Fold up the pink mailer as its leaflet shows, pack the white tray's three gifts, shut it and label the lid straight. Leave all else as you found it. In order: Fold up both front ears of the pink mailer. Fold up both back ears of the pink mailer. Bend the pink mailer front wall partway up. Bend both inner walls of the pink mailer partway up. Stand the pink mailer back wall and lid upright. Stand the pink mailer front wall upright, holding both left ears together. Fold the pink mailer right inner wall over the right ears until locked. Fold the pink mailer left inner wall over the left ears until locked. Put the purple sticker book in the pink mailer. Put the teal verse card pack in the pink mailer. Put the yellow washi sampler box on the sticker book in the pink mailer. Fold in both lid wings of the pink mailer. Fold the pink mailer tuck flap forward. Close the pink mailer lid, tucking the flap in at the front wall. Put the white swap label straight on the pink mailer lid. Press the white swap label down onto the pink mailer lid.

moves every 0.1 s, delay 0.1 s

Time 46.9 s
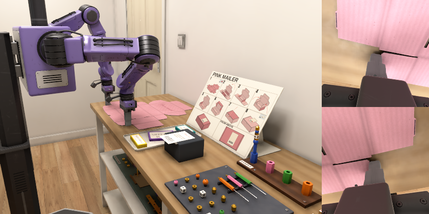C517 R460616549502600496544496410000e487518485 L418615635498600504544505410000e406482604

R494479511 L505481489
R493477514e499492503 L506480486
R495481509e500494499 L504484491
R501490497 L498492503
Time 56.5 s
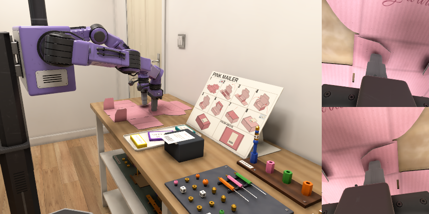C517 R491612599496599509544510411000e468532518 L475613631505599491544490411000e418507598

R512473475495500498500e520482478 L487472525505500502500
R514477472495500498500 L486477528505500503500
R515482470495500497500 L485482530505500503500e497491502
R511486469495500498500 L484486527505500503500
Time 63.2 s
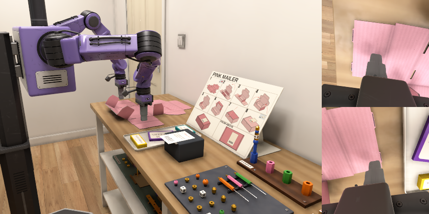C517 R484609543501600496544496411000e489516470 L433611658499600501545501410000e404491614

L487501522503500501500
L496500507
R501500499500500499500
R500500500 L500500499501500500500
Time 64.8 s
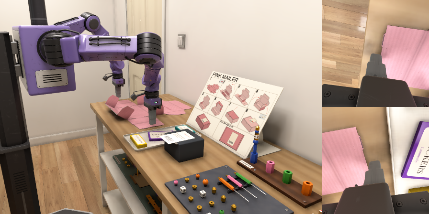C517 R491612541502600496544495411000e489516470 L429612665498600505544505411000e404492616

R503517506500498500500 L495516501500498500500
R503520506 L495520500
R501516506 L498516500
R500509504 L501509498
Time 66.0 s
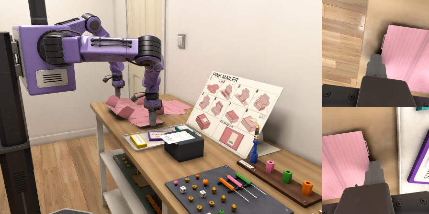C517 R491613544503600494546494411000e489519474 L429613664497600506546506412000e405493615

R492466514 L507467485
R490466518 L510468482
R490471519e498486510 L509472482
R495486508e499495504 L504487492
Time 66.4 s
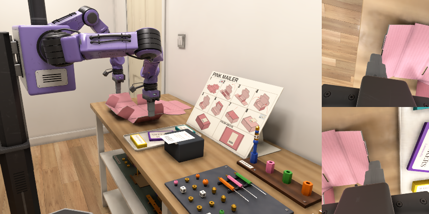C517 R488601549503600495546494411000e488511476 L431601659497600505546506411000e404483609

R502504495e501505493 L497504505
R510523482e502512486 L491524518
R513537476 L488537524
R511544481e502522491 L490544520
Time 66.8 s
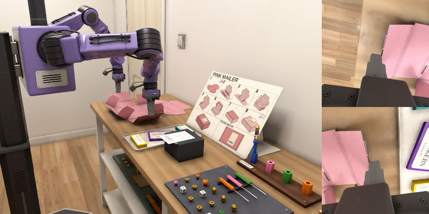C517 R490606545502600495546495411000e489514473 L429606662498600505546505411000e403487613

R506542489e500523499 L494542511e499525515
R501529497e500518504 L498529503e506523506
R499514501 L501515498e505512500
R497504504 L502505495
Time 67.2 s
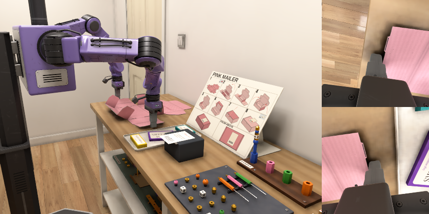C517 R491617543502600495546495411000e489520473 L428617665498600504546505411000e404496617

R497497505 L503497494
R496487507 L503487494
R496477508500500500500 L504477493
R494466512 L506467489
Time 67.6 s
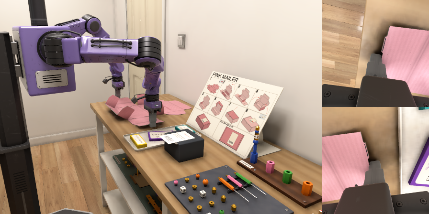C517 R491614545503600495546494411000e489518474 L429614664498600505546505411000e405493615

R491460515e499479506 L508460484
R489457520e498479509 L510457480
R487456524e497479514 L512457475
R484458530e496482519 L515459470
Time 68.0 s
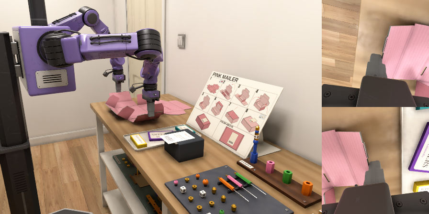C517 R488601550503600495546495411000e488511477 L432601658498600505546506411000e404483608

R481460535 L519461464
R477466542 L522466458
R474472548e488489543 L525473452
R472482552e484495549 L526482448e501485467
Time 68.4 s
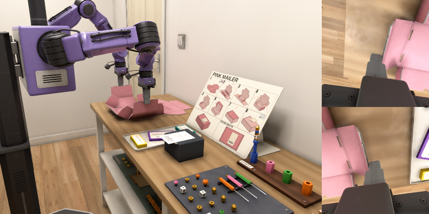C517 R481589564503600495546494411000e486506487 L439588645498600505546506411000e404473596

R474491548e484500545 L524491452e499490479
R490498518e494500517 L509499482e495495501
R509503483e506499484 L491504517
R524511457e515502458 L478511544
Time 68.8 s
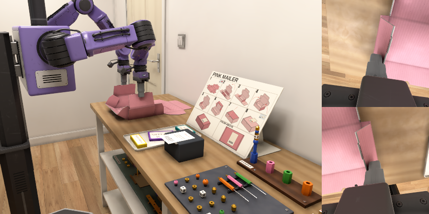C517 R476586572503600495546494411000e483505495 L443586636498600505546505411000e403471593

R529518446e516506449 L473518553
R529527445e514513448 L472526554
R529529450 L473526551
R533521467502500500500 L480501537498500499500
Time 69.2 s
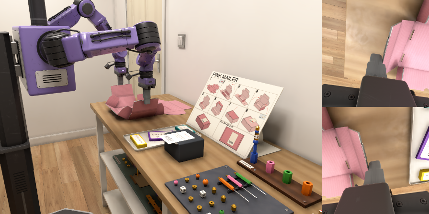C517 R486594554502600496546495411000e488508479 L434593654498600504546505411000e400477607

R539509487505500500500 L490472517496500498500
R544501507506500498500e501508494 L507463487494500496500
R546499521506500496500e500511510 L519475460493500496500
R545499532505500494500e498510523 L529496443492500496500
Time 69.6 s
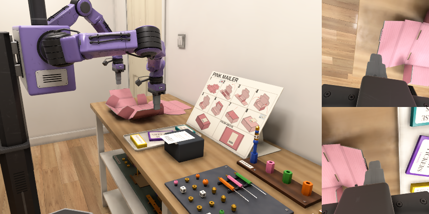C517 R499596553504600501546499411000e489512475 L434585653502600498546498411000e395472608

R542500540504500493500e496511532 L531511438492500496500
R533502545504500492500 L531521438491500496500
R523503548504500492500 L529526439491500496500
R511505550504500493500 L528529439491500496500
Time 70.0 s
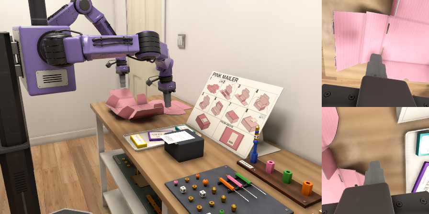C517 R511597565510599505546500411000e488514483 L443589635505599490546489412000e397471604

R502506552504500493500 L528530438492500496500
R496507553503500494500e481515546 L528530438492500495500e511512497
R493507554503500494500 L528530439492500495500e518521496
R490508554503500495500 L528530440491500495500
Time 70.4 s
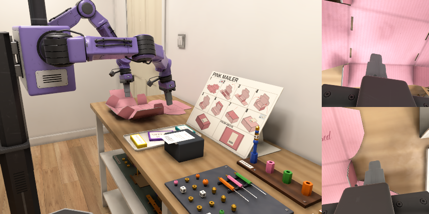C517 R512599584518598509546499411000e481520502 L454600612510597480545477414000e404478603

R490507551503500495500 L527528443492500496500
R492505536503500496500 L519520459494500497500
R495503520 L510510477
L503503492
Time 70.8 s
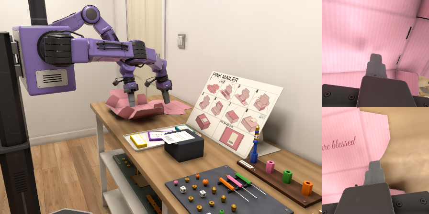C517 R510601597522597511546500411000e474524513 L461608597513595473544470415000e409484601

hold
hold
hold
hold
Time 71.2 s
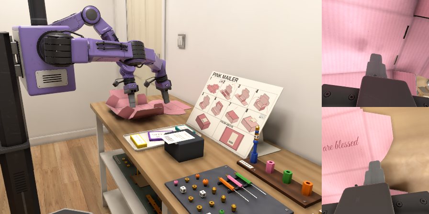C517 R510601598523597512546500411000e473524514 L461608596514595472544469416000e409485602

hold
L500500501
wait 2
R501509500 L500508501
R501517499 L500515501
R499520499 L500521502
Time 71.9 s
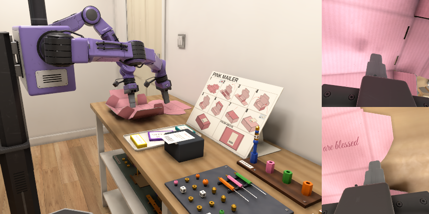C517 R510602598523597512546500411000e473524515 L461609597514595472544469416000e409486602

R498515498 L500522501
R495508498 L500521501
R493503496 L500518500
R491497495 L500512500
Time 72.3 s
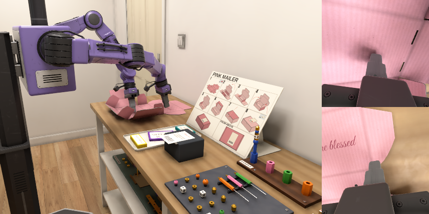C517 R509607597523597512546500411000e472527515 L461616597514595472544469416000e411491604

R490493495e509493490
R488490494
R484488493
R480488491499499501500
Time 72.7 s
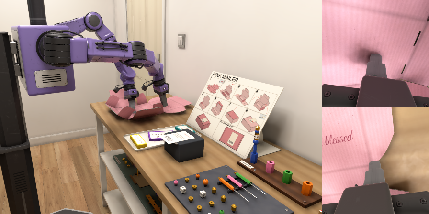C517 R506604595524596513546500411000e476523511 L461617597514595472544469415000e411493604

R477489491
R474491491499499500500
R473494490500500499500e507485490
R472497490501500497500e506485490
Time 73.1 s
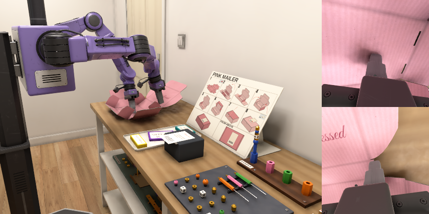C517 R499599592525596513546500411000e479516507 L461617597514595472544469415000e411493604

R472501490503500495500e505486491
R472504490504500493500e504487491
R474507490504500493500 L499506501
R481508493503500495500 L494493509502499501500
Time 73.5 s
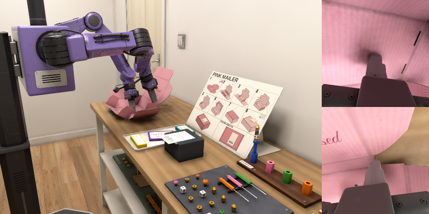C517 R490598588533593517546500411000e480511504 L461617597514595473543469415000e411493604

R489508496502500497500 L489478518504499503500
R494507498 L483465526506500504500
R495507499500500499500 L481457527507500504500
R496507499 L474460527506500503500
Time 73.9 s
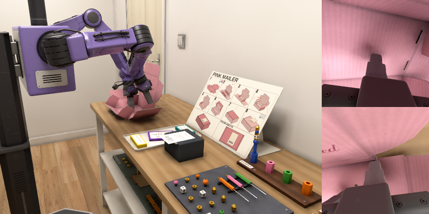C517 R487598587537591519546500411000e480510503 L457609603512597477545474414000e408483602

R497507499 L468466526505500503500
R498507499501500499500 L461472526
R498507499 L457477525502500502500
R497507499 L455479524e471474505
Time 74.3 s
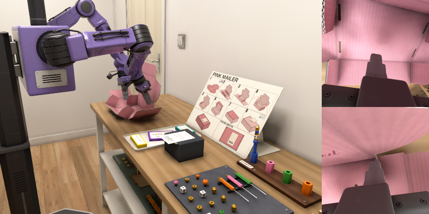C517 R485599586538590519546500411000e480509504 L446598611510598483545480413000e399472602

R498507499501500499500 L455481523501500501500
R498507499 L459487523
R498507499 L465494523501500501500
L477500517
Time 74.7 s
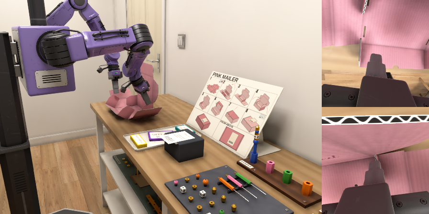C517 R484599586539590520546500411000e480509504 L432592619510598484546481413000e390465605

hold
L497501503
hold
hold
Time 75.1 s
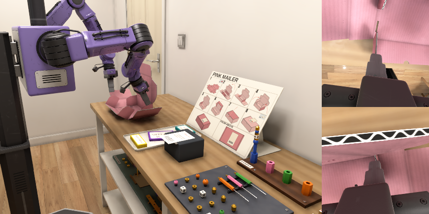C517 R484600586539590520546500411000e480509504 L427592622509598484546482413000e388465606

hold
L501501501
hold
L502502501
hold
L502501501
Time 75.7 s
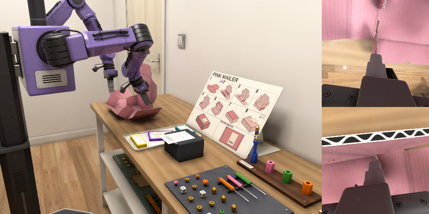C517 R484600586539590520546500411000e480509504 L427592622509598484546482413000e389465606

hold
hold
L502506500501500501500
L503511500
L502514499
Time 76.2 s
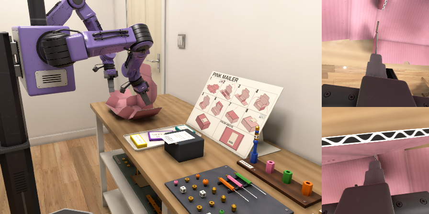C517 R484600586539590520546500411000e480509504 L427593622508599485546483413000e390466606

L502513500501500501500
L505509503502500501500
L511506505503500502500
L517508507504500503500
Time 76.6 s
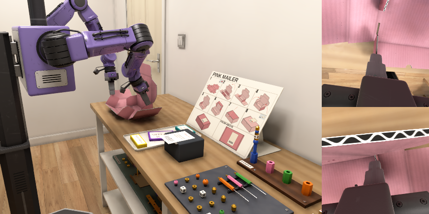C517 R484600586539590520546500411000e480509504 L428596622508599486546484413000e392468606

R502505501500500500500 L522509509505500503500
L524511510505500504500
L523513510506500504500
L523514510506500504500
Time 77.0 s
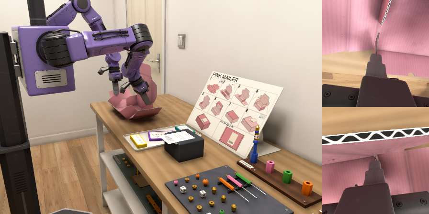C517 R484600586540589521546500411000e480509504 L435597626504600492546491412000e400472601

L522515509506500504500
L522516509505500503500
L520518508
L517517507
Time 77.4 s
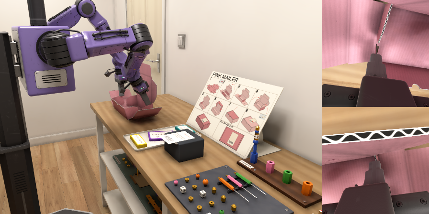C517 R484600586540589521546500411000e480509504 L443600629500600499546499411000e407478597

L512514506
L509510503
R501503500 L506507500
R496495497499500501500
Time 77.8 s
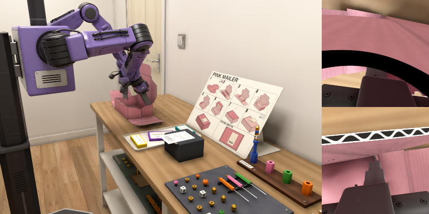C517 R484600586540589521546500411000e480509504 L446603630500600500546500411000e409481598

R490486493498500503500 L503505499
R485482488496499506500
R483484485495499509500e505488486
R488491488496500508500e505495488 L502505500500500500500
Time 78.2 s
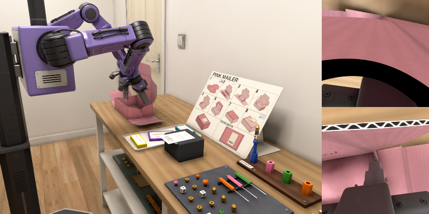C517 R480595583536591519546500411000e480505501 L447603630500600500546500411000e409481597

hold
hold
R500501501499500501500
hold
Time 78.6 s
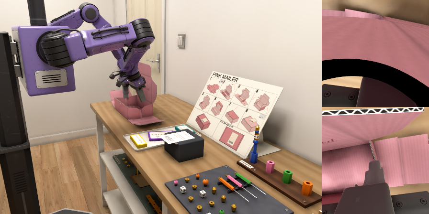C517 R478594580531594516546500411000e481505499 L447603630499600500546500411000e409481597

hold
hold
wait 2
R503502501
hold
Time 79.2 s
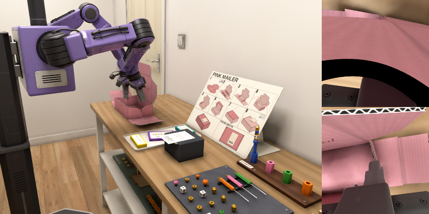C517 R477594580531594516546500411000e481505499 L447603630500600500546500411000e409481597

R503502501
hold
hold
R500505492496500507500
R499508483493500513500
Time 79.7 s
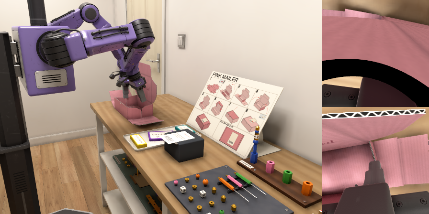C517 R478594580531594516546500411000e481505499 L447603630500600500546500411000e409481597

R499513477491500518500
R499518477490501519500
R500527484491501517500e506526492
R499533493493500514500e502529502
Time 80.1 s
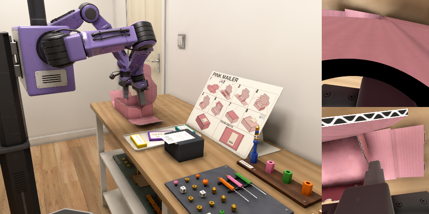C517 R477598573512599506546500411000e484510495 L447603630500600500546500411000e409481597

R497531504495500510500e498528509
R494523512497500506500
R491513519
R490506521
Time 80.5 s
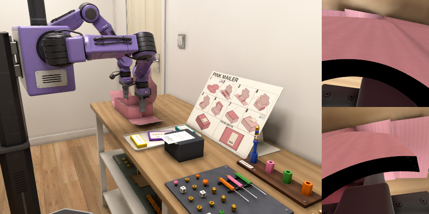C517 R476607573501600500546500411000e483517497 L447603630499600500546500411000e409481597

R492502518
hold
R503498498
R508494488501500499500
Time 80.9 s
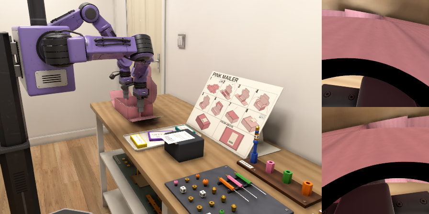C517 R473608578500600500546500411000e481518503 L447603630500600500546500411000e409481597

R511483487502500496500e509486480
R510473491504500492500
R509465496505500489500
R508464499506500488500
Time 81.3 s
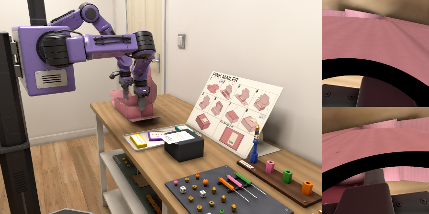C517 R476602574506600503546500411000e483511497 L447603630500600500546500411000e409481597

R506474500504500491500
hold
hold
hold
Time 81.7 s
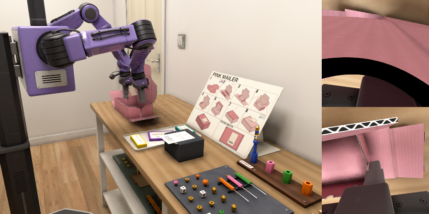C517 R478594574516598508546500411000e483505495 L447603630500600500546500411000e409481597

hold
R508504489499500501540e505504488
R516507475499500501540e509503475
R527507459502500496540e512498458
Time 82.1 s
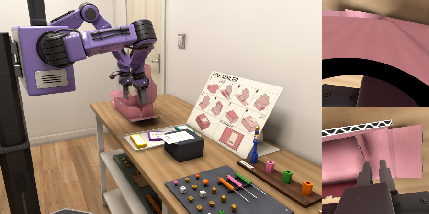C517 R479594571515599507546500411040e484506492 L447603630500600500546500411000e409481597

R533504449506500489526e512495444
R536504443508500484500e509494437
R536505442510500481500e505498434
R536508443510500480500e501505434
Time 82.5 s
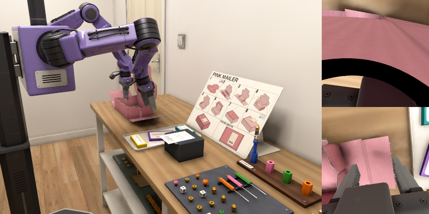C517 R491596552530594515546500411066e488504472 L447603630500600500546500411000e409481597

R534513447510500481500e498513436
R525530461508500485500e499522459
R514543479505500490500e501529488
R503536499
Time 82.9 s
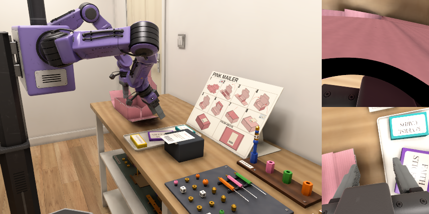C517 R500604537547585525546501411066e488511456 L447603629500600500546500411000e409481597

R495517513
R492494518
R492479517
R492469518
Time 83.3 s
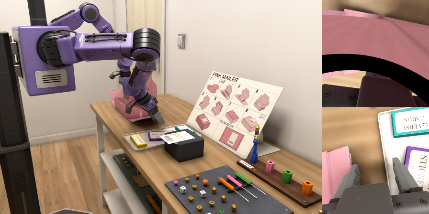C517 R498605541549584525546500411066e488512461 L447603630500600500546500411000e409481597

R490464521
R488464526
R486467530e499484520
R484473534502500501500
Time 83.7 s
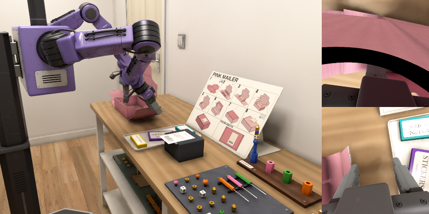C517 R494594548549584525546500411066e488505465 L447603630500600500546500411000e409481597

R482479536504500503500
R481486539507500504500
R480492541508499505500
R479499542509499505500e499507526
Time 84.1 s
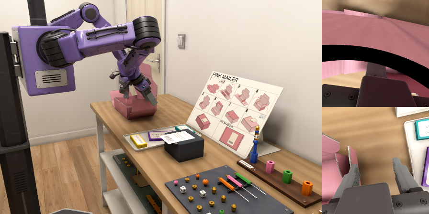C517 R488588561546583531545508411066e488503474 L447603630500600500546500411000e409481597

R479505542510499506500e499515526
R481510538513500507500
R483514533515500508500
R485518530517500509500
